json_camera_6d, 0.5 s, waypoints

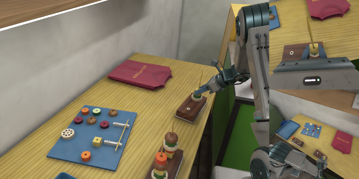R 317 6 1058, -59 37 72, 58 -43 70, 28. Base. Camera 657, 0 -85 -53
{"arm": {"position": [0.317, 0.006, 1.058], "rotation": [-0.564, -0.825, -0.038, 0.578, -0.427, 0.695], "gripper": 0.028}, "base": [0.000, 0.000, 0.000]}

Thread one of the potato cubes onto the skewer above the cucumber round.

{"arm": {"position": [0.317, 0.014, 1.063], "rotation": [-0.572, -0.820, -0.024, 0.579, -0.424, 0.696], "gripper": 0.038}, "base": [0.000, 0.000, -0.001]}
